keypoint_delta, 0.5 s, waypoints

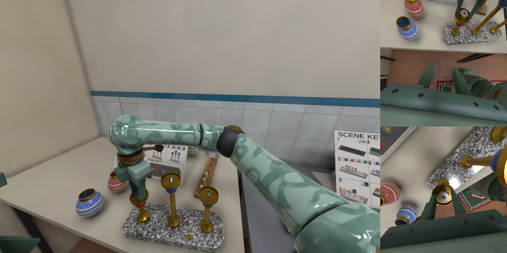R -165 336 308, 0 100 0, 79 0 -62, 35. L -289 300 139, 23 86 45, 89 0 -45, 45. Base. Head -36 20. Camera 480, 0 34 94, 100 0 0

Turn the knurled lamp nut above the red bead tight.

R500500500524501458475501542 L500500500500500499500500501 B500500501 E500500
